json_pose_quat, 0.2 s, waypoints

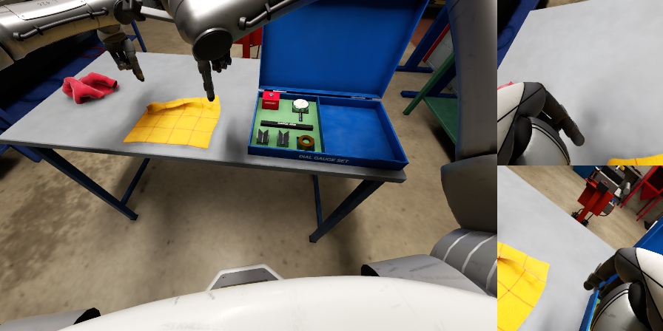R 571 16 1023, 0 0 -100, 97 -25 0, 74, tips 9 -10 133, 17 112 134, 6 47 80, -11 43 72. L 788 272 937, -25 -18 -95, -80 -52 31, 25, tips 14 -21 134, 16 -78 136, 7 -47 80, -11 -44 71. Base. Head -8 54. Camera 129 -9 1270, 58 -8 -81, -14 -99 0
{"right": {"position": [0.571, 0.016, 1.023], "rotation": [0.000, -0.790, -0.613, -0.002], "gripper": 0.074, "thumb": [0.009, -0.010, 0.133], "index": [0.017, 0.112, 0.134], "middle": [0.006, 0.047, 0.080], "ring": [-0.011, 0.043, 0.072]}, "left": {"position": [0.788, 0.272, 0.937], "rotation": [0.141, 0.868, -0.471, -0.069], "gripper": 0.025, "thumb": [0.014, -0.021, 0.134], "index": [0.016, -0.078, 0.136], "middle": [0.007, -0.047, 0.080], "ring": [-0.011, -0.044, 0.071]}, "base": [0.000, 0.000, 0.000], "head": [-0.136, 0.941]}

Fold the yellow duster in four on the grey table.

{"right": {"position": [0.571, 0.017, 1.023], "ring": [-0.010, 0.043, 0.072]}, "left": {"position": [0.781, 0.273, 0.914], "rotation": [0.187, 0.907, -0.370, -0.071], "gripper": 0.018, "thumb": [0.014, -0.024, 0.134], "index": [0.017, -0.069, 0.135], "ring": [-0.011, -0.044, 0.070]}, "base": [0.000, 0.000, -0.001], "head": [-0.138, 0.939]}
